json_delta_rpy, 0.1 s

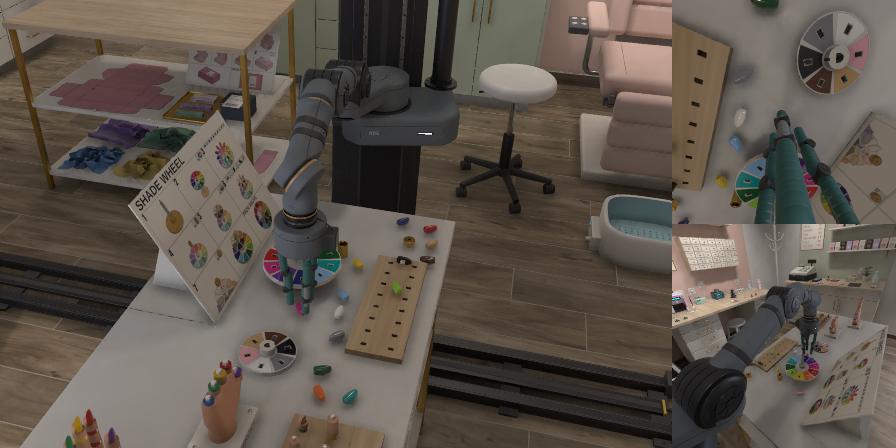R 674 -192 44, 0 0 -100, 76 -65 0, 32. Base. Camera 1769 -139 985, -82 1 -57, 1 100 1

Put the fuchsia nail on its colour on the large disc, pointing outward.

{"arm": {"position": {"x": -0.5, "y": -1.1, "z": -5.0}}}
